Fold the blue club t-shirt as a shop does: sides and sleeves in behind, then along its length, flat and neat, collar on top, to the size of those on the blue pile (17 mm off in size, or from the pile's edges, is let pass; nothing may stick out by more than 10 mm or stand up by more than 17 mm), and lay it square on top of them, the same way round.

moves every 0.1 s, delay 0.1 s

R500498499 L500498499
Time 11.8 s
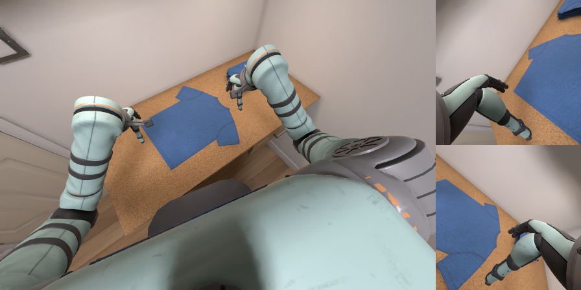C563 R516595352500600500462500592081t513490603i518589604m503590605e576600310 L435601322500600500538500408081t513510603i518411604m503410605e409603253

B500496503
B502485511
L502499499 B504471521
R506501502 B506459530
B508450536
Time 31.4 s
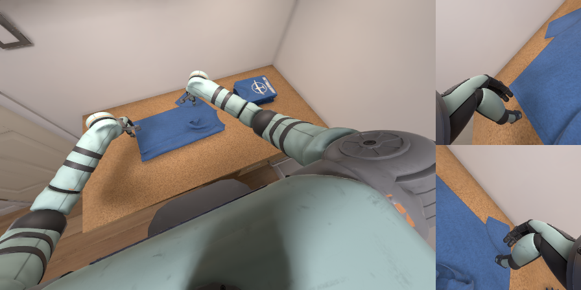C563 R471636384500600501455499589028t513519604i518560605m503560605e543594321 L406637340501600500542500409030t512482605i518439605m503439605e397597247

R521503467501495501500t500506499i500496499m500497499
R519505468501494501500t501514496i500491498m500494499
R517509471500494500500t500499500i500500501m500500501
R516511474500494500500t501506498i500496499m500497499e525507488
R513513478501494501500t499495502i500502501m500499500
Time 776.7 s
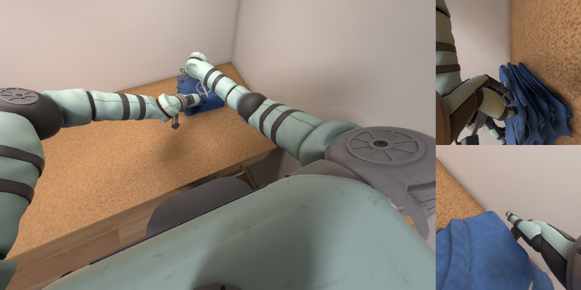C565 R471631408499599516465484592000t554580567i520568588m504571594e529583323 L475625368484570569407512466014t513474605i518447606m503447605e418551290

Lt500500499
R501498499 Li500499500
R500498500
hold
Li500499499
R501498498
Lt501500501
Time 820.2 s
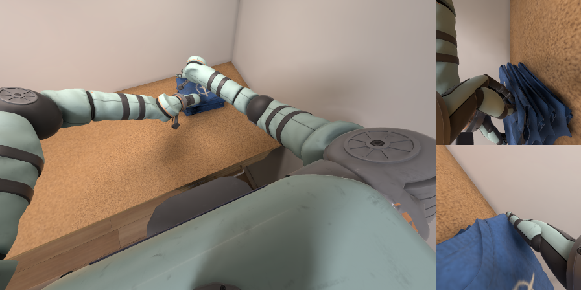C565 R469630399501599517453486587000t554580567i520568588m504571593e536586324 L475624368484570569407512466003t513469604i518453605m503454605e418551290

R495498497500497500500
R496497499
R497497501499499501500
R497498502499500502500
R497498503
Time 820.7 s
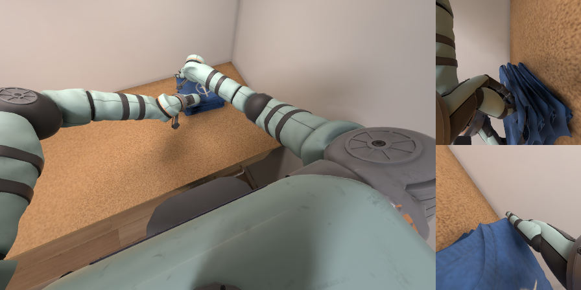C565 R466630400500599516449486585000t554580567i520568588m504571593e534584324 L475624368484570569407512466003t513469604i518453605m503454605e418551290

R498497503499500502500
R498497502
R498497502500500501500
R498497502499500502500
R498497502499500502500
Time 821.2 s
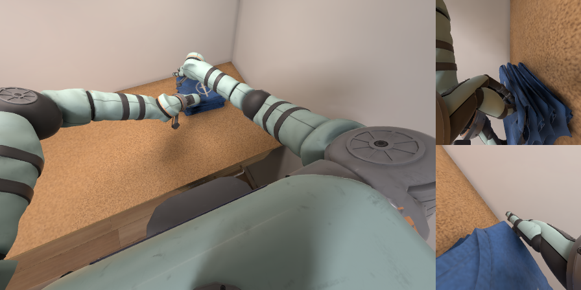C565 R464630402497599514450486585000t554580567i520568588m504571593e532582325 L475624368484570569407512466003t513469604i518453605m503454605e418551290

R498497502
R498497501500500501500
hold
R500498498
hold
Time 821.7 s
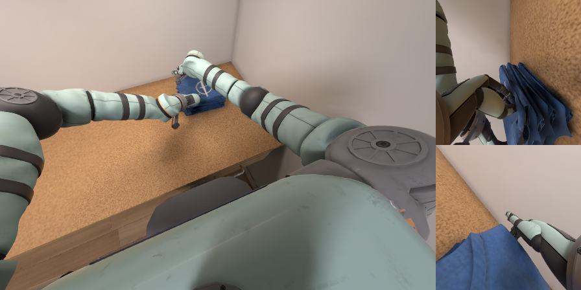C565 R463630403494599513450486585000t554580567i520568588m504571593e530580326 L475624368484570569407512466003t513469604i518453605m503454605e418551290

hold
R501497498500501500500
R500495498499502500500
R500491498498503499500
R500488498497505499500
R500485499496507499500
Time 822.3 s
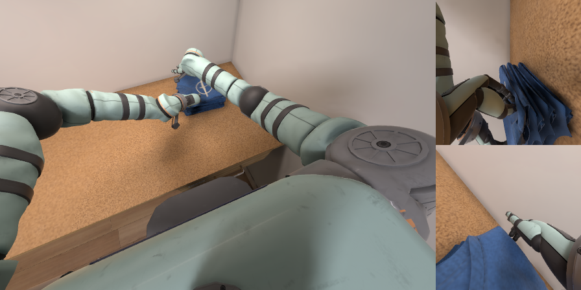C565 R463627403496599511453488588000t554580567i520568588m504571593e529579326 L475624368484570569407512466003t513469604i518453605m503454605e418551290

R501483499496508499500
R503482499495509499500
R504481499495509499500
R505483499495509499500
R507483500495509499500
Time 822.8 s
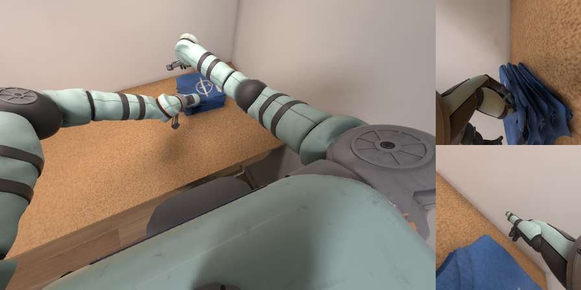C565 R464619403498600502468497595000t554580567i520568588m504571593e526575327 L475624368484570569407512466003t513469604i518453605m503454605e418551290

R509485501494510499500
R510485501494510499500
R511487500495509499500
R512487501495509499500
R515488502495509498500
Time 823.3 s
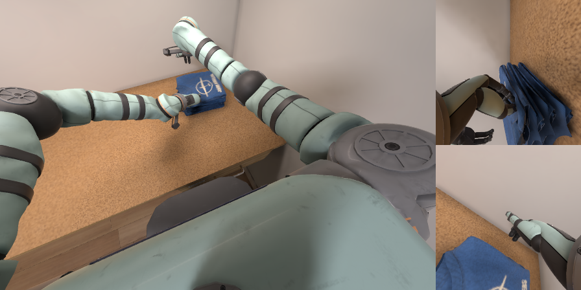C565 R470612404499600492486508599000t554580567i520568588m504571593e524570329 L475624368484570569407512466003t513469604i518453605m503454605e418551290

R516489502495509498500
R516491502495509499500
R516491502495509499500
R515493501496507499500
R512495500497505499500
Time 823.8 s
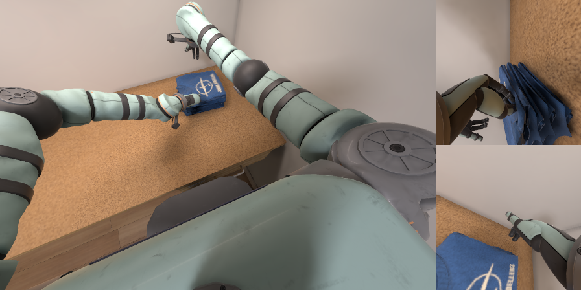C565 R478607406499598482503518598000t554580567i520568588m504571593e523563331 L475624368484570569407512466003t513469604i518453605m503454605e418551290

R509496499498504500500
R506496498499503500500
R503498498
hold
hold
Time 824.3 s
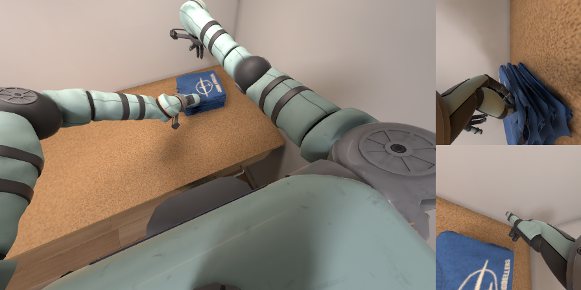C565 R481607407498598479508521597000t554580567i520568588m504571593e524562332 L475624368484570569407512466003t513469604i518453605m503454605e418551290

hold
R502498498
R502499498501499500500
R503500499502497500500
R505501500503497499500
R506503501505496499500
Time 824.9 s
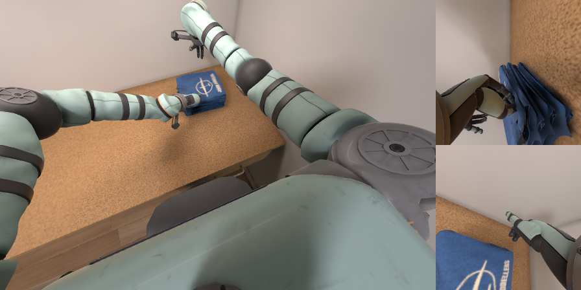C565 R482607407499598481506519598000t554580567i520568588m504571593e525563332 L475624368484570569407512466003t513469604i518453605m503454605e418551290

R506505502506495500500
R506506502506494500500
R507507502506494499500
R506509502506494499500
R505510501506494499500
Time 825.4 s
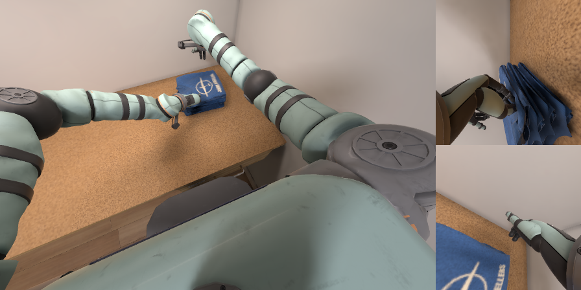C565 R485611410502600492496508600000t554580567i520568588m504571593e531571331 L475624368484570569407512466003t513469604i518453605m503454605e418551290

R505510501506494499500
R505510501506494500500
R505512500506494500500
R504514501506494499500
R503514501507494499500
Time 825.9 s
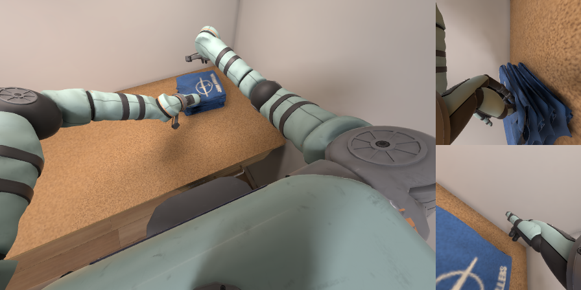C565 R488619412503600504484496599000t554580567i520568588m504571593e538578329 L475624368484570569407512466003t513469604i518453605m503454605e418551290

R503514500507495500500e510506498
R503515500506495500500e508505499
R503514500505495499500
R502512499504495499500
R501509499504496500500
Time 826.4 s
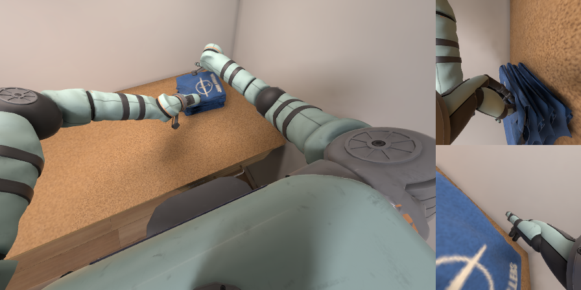C565 R489628413504599516474486596000t554580567i520568588m504571593e543582328 L475624368484570569407512466003t513469604i518453605m503454605e418551290

R500506499503498500500
R500503498501499500500
R500500498
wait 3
R500498499
hold
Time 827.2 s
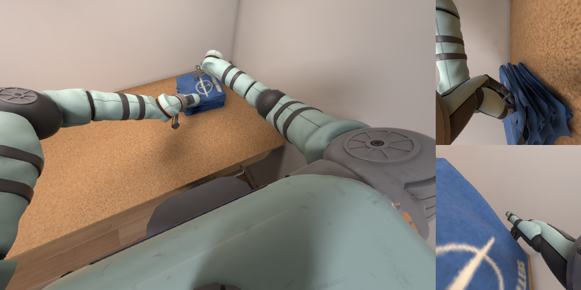C565 R490631413503598519471483594000t554580567i520568588m504571593e544583327 L475624368484570569407512466003t513469604i518453605m503454605e418551290

R499498499
hold
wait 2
R501498498
R501498496
R501498494
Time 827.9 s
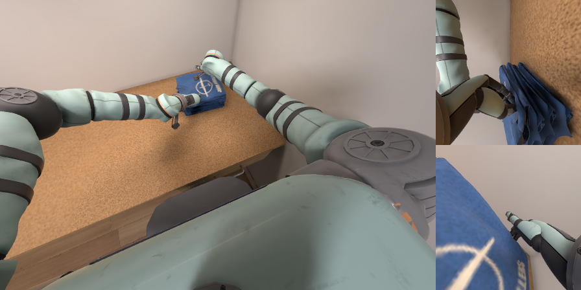C565 R490631413503598519471483594000t554580567i520568588m504571593e544583327 L475624368484570569407512466003t513469604i518453605m503454605e418551290

R502498494
R502497495
R502498495
R501498494
R501498494
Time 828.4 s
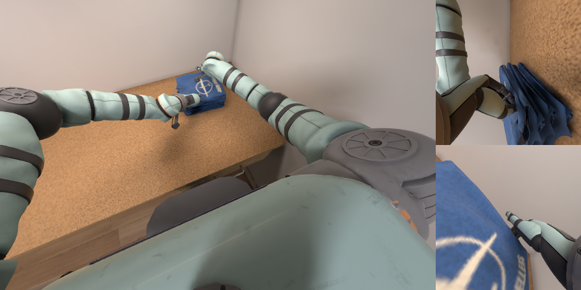C565 R490631411503598519471483594000t554580567i520568588m504571593e546585326 L475624368484570569407512466003t513469604i518453605m503454605e418551290

R502498494
R502498495
R501498495
R501499494
R500498495
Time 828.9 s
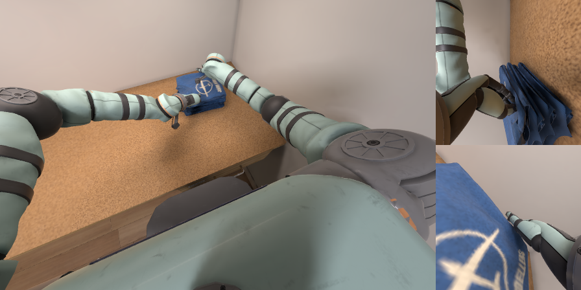C565 R491630409503598519471483594000t554580567i520568588m504571593e548587325 L475624368484570569407512466003t513469604i518453605m503454605e418551290

R498498496500499500500
R495498496
R494498497
R495498497501499500500
R495498497
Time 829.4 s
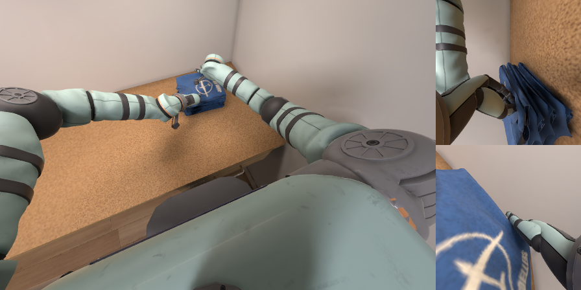C565 R489630407503598519470483594000t554580567i520568588m504571593e548588324 L475624368484570569407512466003t513469604i518453605m503454605e418551290

R495498497500499500500
R495498497
R494498497500499500500
R494498496
R495498496500499500500
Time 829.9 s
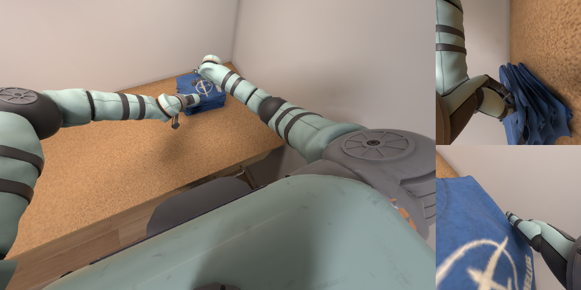C565 R486630406503598519468483593000t554580567i520568588m504571593e547588324 L475624368484570569407512466003t513469604i518453605m503454605e418551290

R495498497
R495498497500499500500
R495499497500499500500
R495498497500499500500
R495498497500499500500
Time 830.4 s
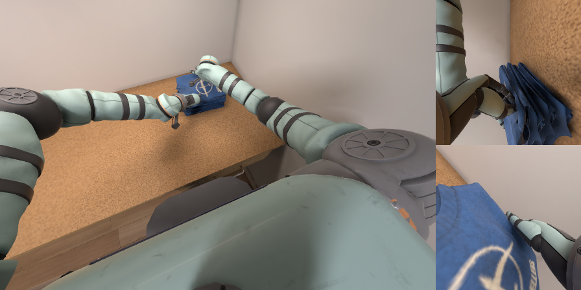C565 R484631405502598519467483593000t554580567i520568588m504571593e545588324 L475624368484570569407512466003t513469604i518453605m503454605e418551290

R495498497500499500500
R495498497
R495498496500499500500
R495498496
R495498498500499500500
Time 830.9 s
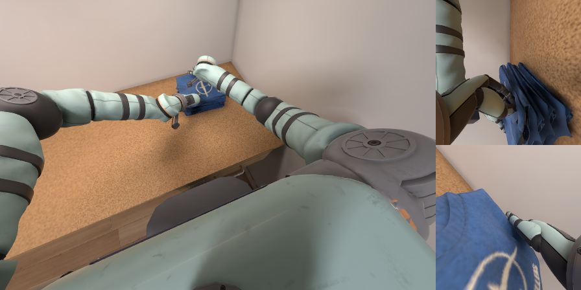C565 R481630404502598519465483592000t554580567i520568588m504571593e544588324 L475624368484570569407512466003t513469604i518453605m503454605e418551290

R496498501
R497498502
R498497502
R498497502
R497498502
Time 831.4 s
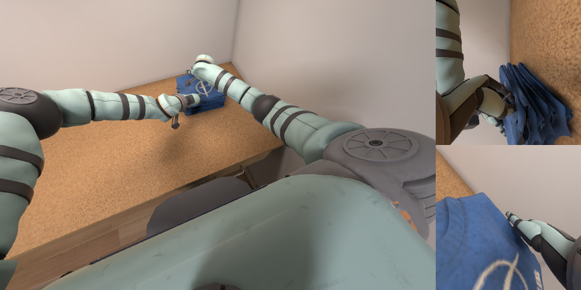C565 R479630405502598519464483592000t554580567i520568588m504571593e541586325 L475624368484570569407512466003t513469604i518453605m503454605e418551290

R497498503
R497497503
R497497502
R498497502
R499497501
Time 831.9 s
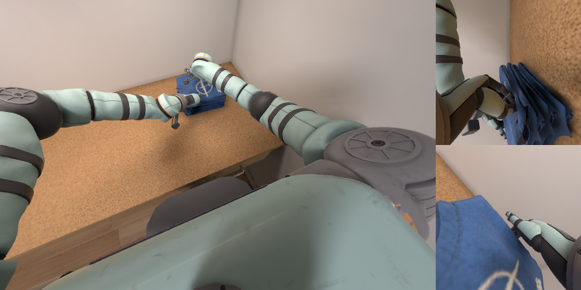C565 R477630407502598519464483592000t554580567i520568588m504571593e538584325 L475624368484570569407512466003t513469604i518453605m503454605e418551290

R499498500
hold
hold
hold
R501496498500501500500
R500494498499501500500
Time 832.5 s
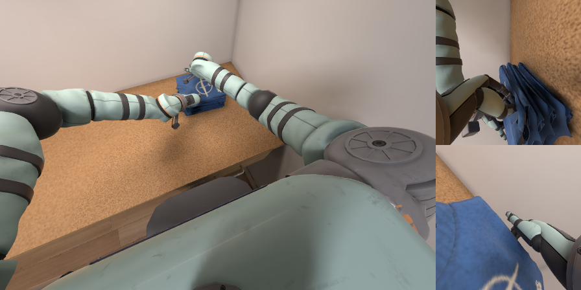C565 R477630408502598519465483592000t554580567i520568588m504571593e537583326 L475624368484570569407512466003t513469604i518453605m503454605e418551290

R500491498498502500500
R500488498497504500500
R499485498496505500500
R499482498495506501500
R500481497494506501500
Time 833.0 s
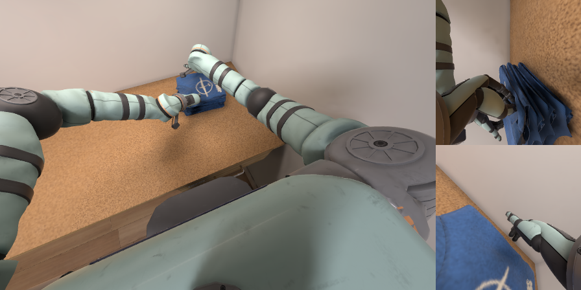C565 R477624408503599513471488595000t554580567i520568588m504571593e536581327 L475624368484570569407512466003t513469604i518453605m503454605e418551290

R500481498494507500500
R501482498494507500500
R501483498494507500500
R502484498494507500500
R502485498494507501500
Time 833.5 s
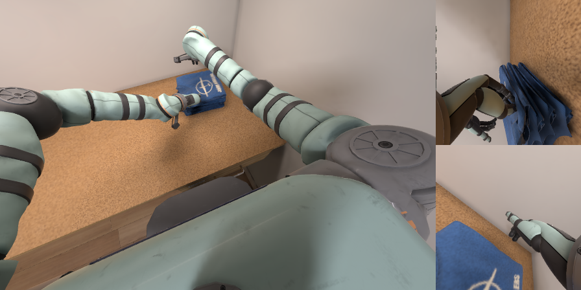C565 R477616407503600501484500599000t554580567i520568588m504571593e531576328 L475624368484570569407512466003t513469604i518453605m503454605e418551290

R503487498494507501500
R503487499494507500500
R504488499494507500500
R504489499494507500500
R505490499495507500500
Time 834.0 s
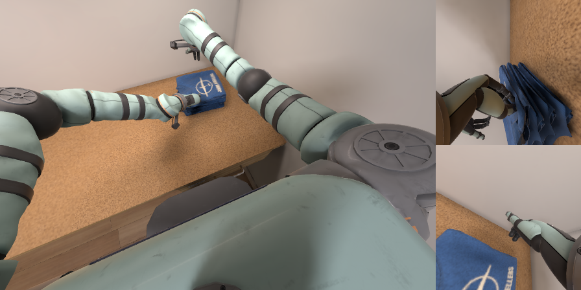C565 R479609407501599489498511599000t554580567i520568588m504571593e527569330 L475624368484570569407512466003t513469604i518453605m503454605e418551290

R505492499495506500500
R504494498495505500500
R503494498497504500500
R503496498498503500500
hold
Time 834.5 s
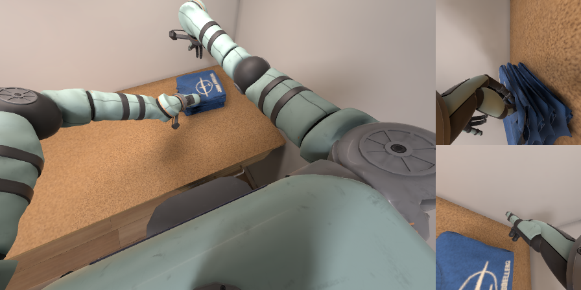C565 R481607407499598480507520598000t554580567i520568588m504571593e524562331 L475624368484570569407512466003t513469604i518453605m503454605e418551290

hold
R501497497
hold
hold
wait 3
R501499497
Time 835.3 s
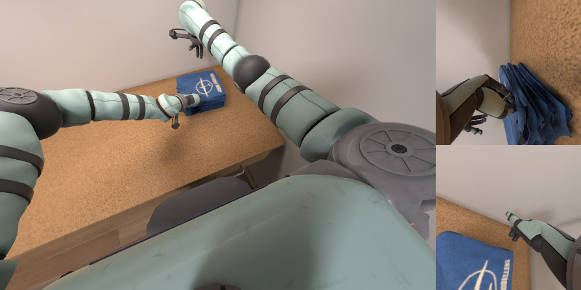C565 R481606407499598480508520598000t554580567i520568588m504571593e523561332 L475624368484570569407512466003t513469604i518453605m503454605e418551290

hold
R501498497
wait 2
L500498499m500499500
L500497499t500502500i500498500m500498500
L500496499t500508501i500492500m500491500
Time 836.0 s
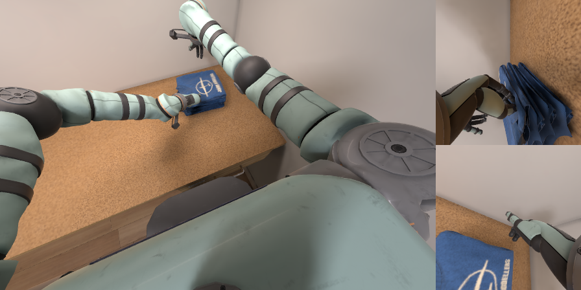C565 R481607407499598480508520598000t554580567i520568588m504571593e524562331 L475624368484570569407512466003t513469604i518453605m503453605e418551290

L500496499t500504501i500496500m500496500
L500496499t500507500i500492500m500492500
L500496499t500506500i500494500m500494500
L500495499
L500494499
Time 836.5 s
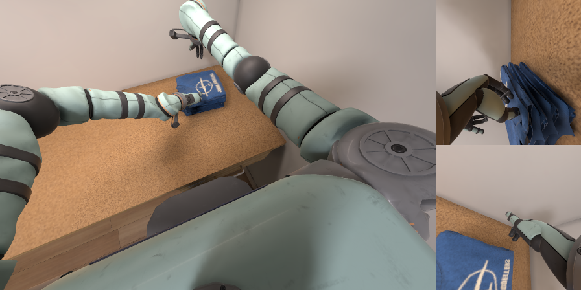C565 R481607407499598480508520598000t554580567i520568588m504571593e524562331 L475623368484570569407512466021t513477604i518444605m503443605e418549290

L500493498
L500492498
L500491499
L500491499
L501494499
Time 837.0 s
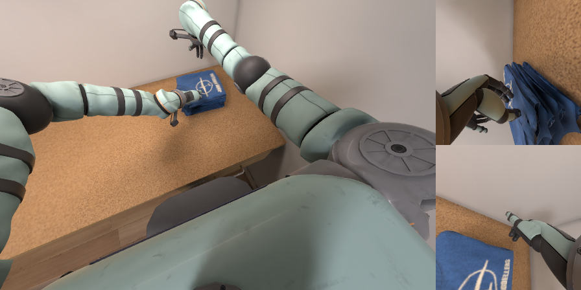C565 R481607407499598480508520598000t554580567i520568588m504571593e524562331 L475619368484570569407512466024t513479604i518442605m503442605e418546291

hold
hold
hold
L498497499499500500500
L496495499497501499500
L494493500494501498500
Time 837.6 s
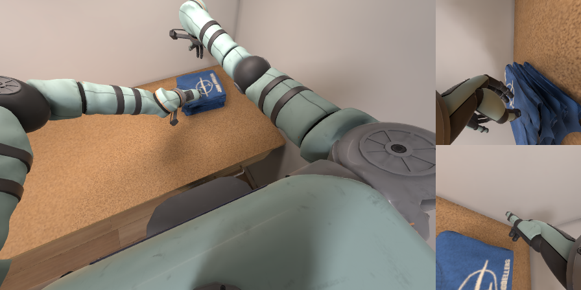C565 R481607407499598480508520598000t554580567i520568588m504571593e524562331 L474619368484571569407512465024t513479604i518442605m503442605e418545291

L491491502492501497500
L487489503489501495500
L484488503486502495500
L484489503485502495500
L483490504484502494500
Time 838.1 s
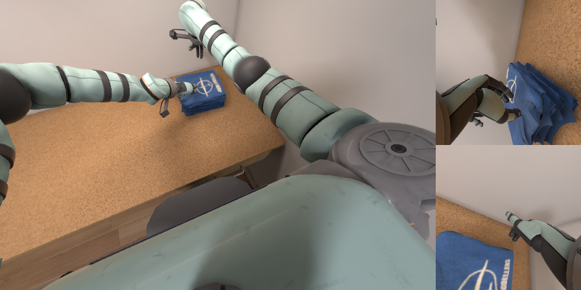C565 R481607407499598480508520598000t554580567i520568588m504571593e524562331 L469615369491583555407513466024t513479604i518442605m503442605e416537290

L483490504484502494500
L484491503485502494500
L485493503485502494500
L485495503485502495500
L487496502487502496500
